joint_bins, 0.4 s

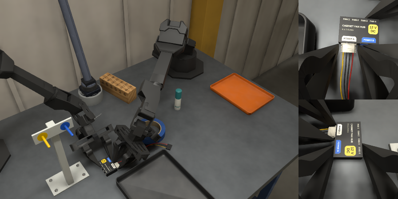R joints 72 23 117 -71 48 -55, 325 -125 11, 74 0 -67, 1 -100 1, 39. L joints 55 48 61 28 46 129, 363 -92 14, -3 -55 -84, -100 3 1, 29. Camera 866 -344 777, -60 45 -66, 60 80 0

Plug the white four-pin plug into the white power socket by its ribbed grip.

128 128 128 128 128 128 112 128 124 134 131 125 125 112
